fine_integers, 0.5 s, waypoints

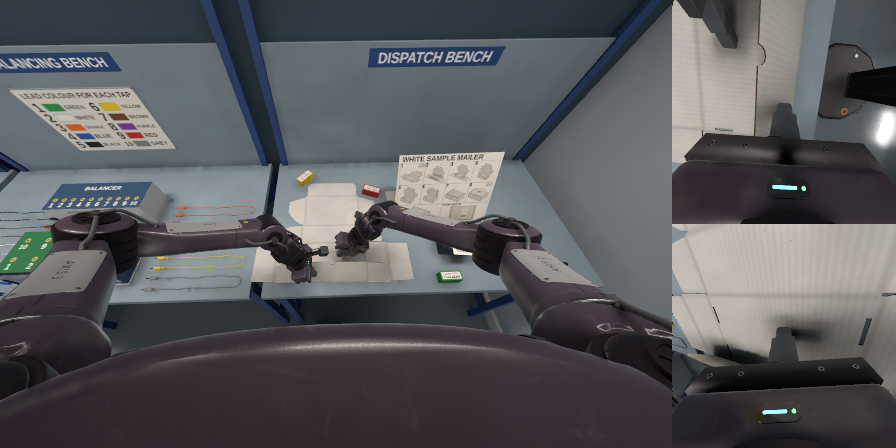R 476 -29 16, 1 42 -91, 0 -91 -42, 0. L 389 67 48, 0 -27 -96, -100 0 0, 0. Base. Camera 123 -3 792, 53 -2 -85, -3 -100 0
47565,-2934,1578,-27088,2,-188,0,38859,6693,4761,20741,-20797,2855,0,0,0,0

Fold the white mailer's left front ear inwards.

47070,-3110,695,-27209,26,-14,0,33494,12940,5441,21111,-21183,3072,0,6,11,1
